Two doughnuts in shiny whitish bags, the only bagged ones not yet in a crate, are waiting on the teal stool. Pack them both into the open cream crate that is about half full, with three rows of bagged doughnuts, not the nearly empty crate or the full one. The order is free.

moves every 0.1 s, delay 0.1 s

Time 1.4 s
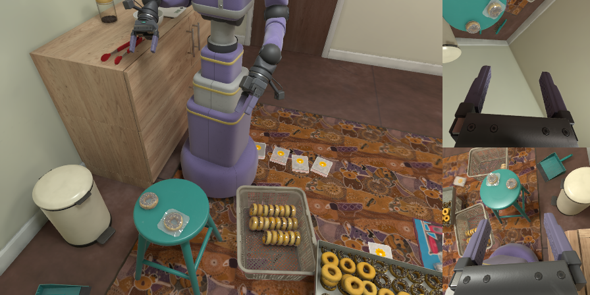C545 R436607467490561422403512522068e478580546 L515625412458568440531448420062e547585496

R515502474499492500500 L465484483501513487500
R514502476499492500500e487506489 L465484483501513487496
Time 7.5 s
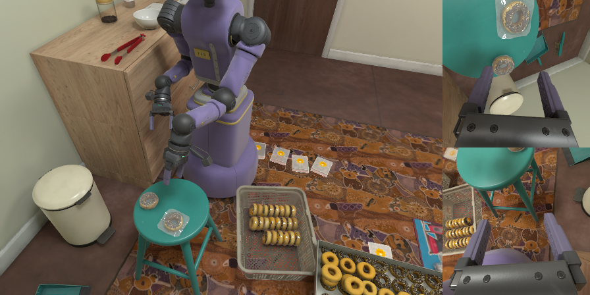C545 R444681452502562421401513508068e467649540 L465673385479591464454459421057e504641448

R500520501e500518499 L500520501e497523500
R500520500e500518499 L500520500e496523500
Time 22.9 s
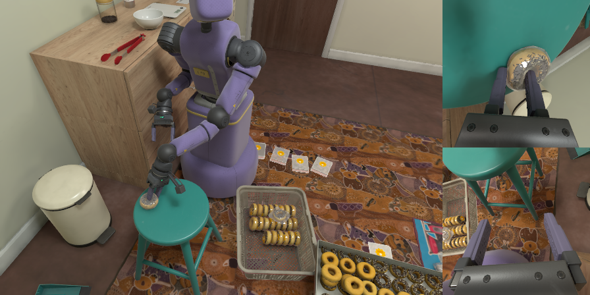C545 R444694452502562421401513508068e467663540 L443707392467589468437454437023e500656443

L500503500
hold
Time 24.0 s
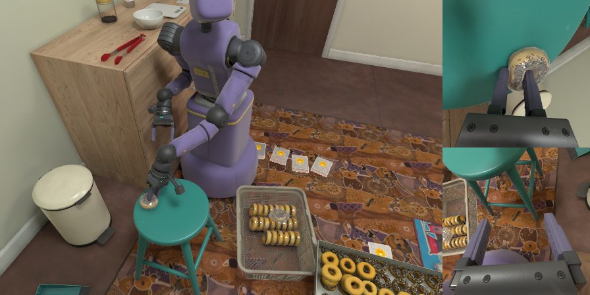C545 R444694452502562421401513508068e467663540 L442708392467589468437454437018e499655443

L501501501500500500497
hold
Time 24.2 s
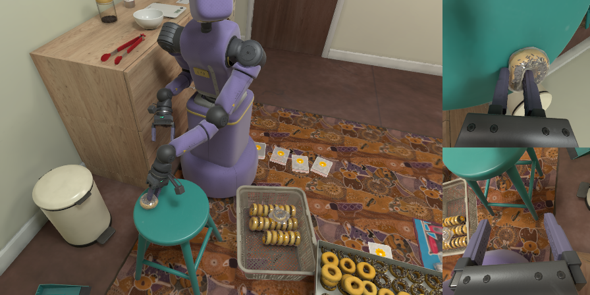C545 R444694452502562421401513508068e467663540 L442708392468589468437455437017e499655443

L501501501500500500497
L503494502
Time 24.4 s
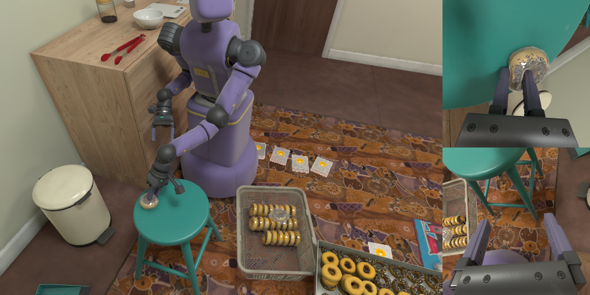C545 R444694452502562421401513508068e467663540 L442708392467589468437454437016e499655443

L507484503501499499497
L517475507501495499497e519513502
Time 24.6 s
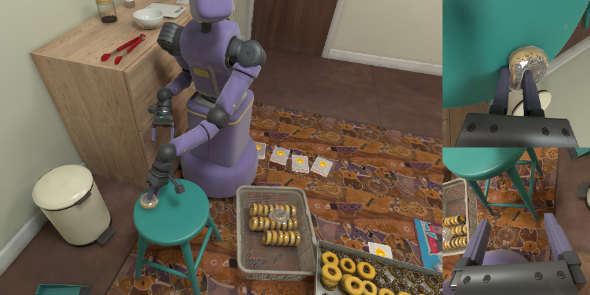C545 R444694452502562421401513508068e467663540 L442707392467589468437454438016e500656443

L527469512501491500497
L536470516502488500497
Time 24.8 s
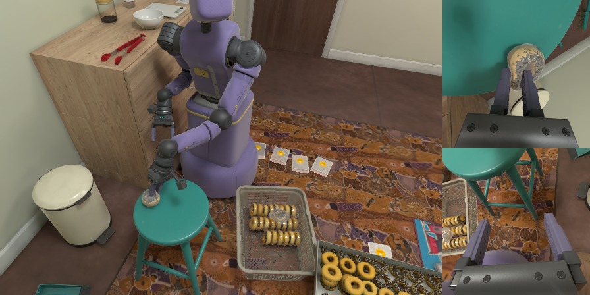C545 R444694452502562421401513508068e467664540 L446701393469589468439455435014e504659444

L543473518502486500497
L546477519502485499497
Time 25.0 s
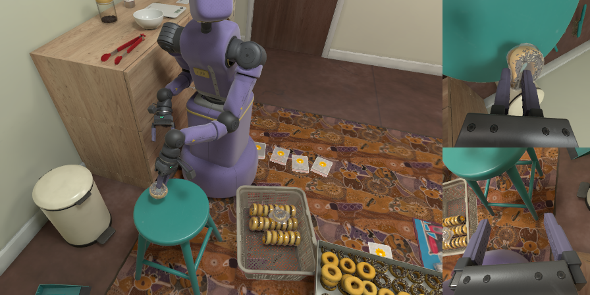C545 R444694452502562421401513508068e467664540 L453694397471590466445456430014e510663446

L548483520503485499497
L550490520503485499497
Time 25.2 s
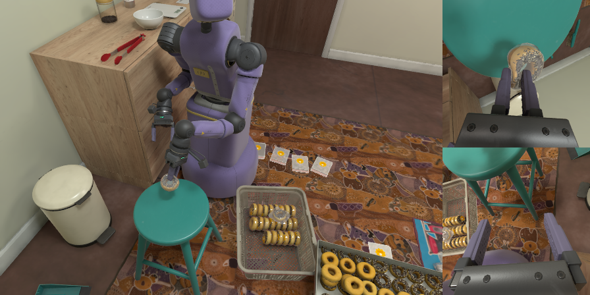C545 R444694452502562421401513508068e467664540 L463689401475590464453457423013e516666450

L552496520502484499497
L552504520502484499500e533508523
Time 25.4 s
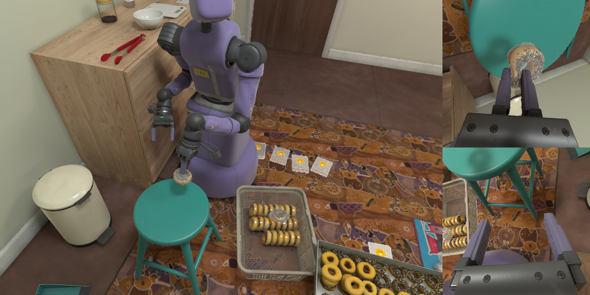C545 R444694452502562421401513508068e467664540 L474686406479591464461458418012e522669454

L551512520503485499500e535506526
L549519518503485499500e534503531
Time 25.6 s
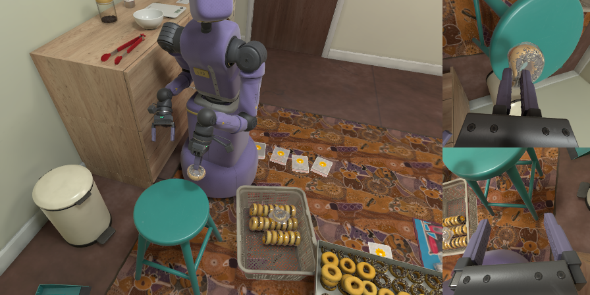C545 R444694452502562421401513508068e467664540 L485686411484591463472460413011e529671460

L547526517502484499497e532500535
L544532516502484499500e530496536
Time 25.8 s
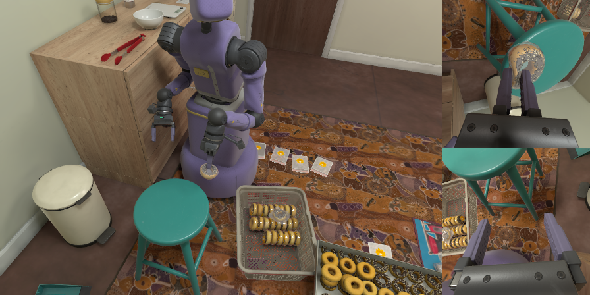C545 R444694452502562421401513508068e467664540 L495690415488592463481462410011e537672467

L542535515502485499500
L540537514503485499500
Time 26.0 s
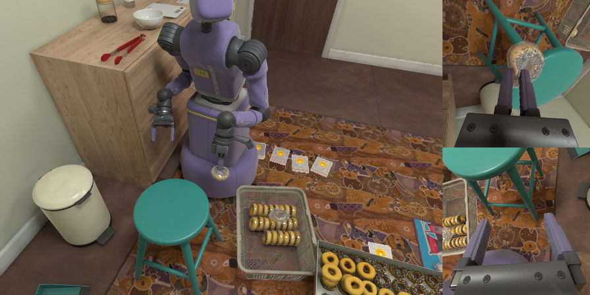C545 R444694452502562421401513508068e467664540 L505697419492593464492463407008e543671475

L538539513503485499500
L536541512502485499500
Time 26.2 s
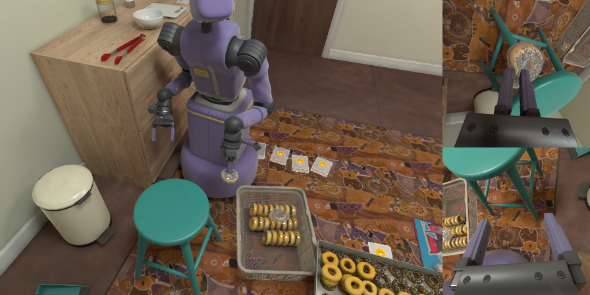C545 R444694452502562421401513508068e467664540 L513705422497594465503465406008e547669483

L535541512502485499500e506494518
L534541512502485499500e504495512
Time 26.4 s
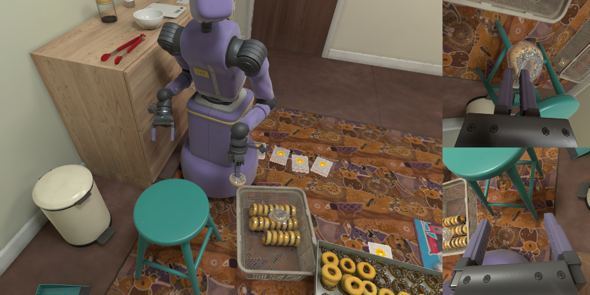C545 R444694452502562421401513508068e467664540 L521714424501594467513467407008e549668488

L534541511502485499500
L534542511502485499500
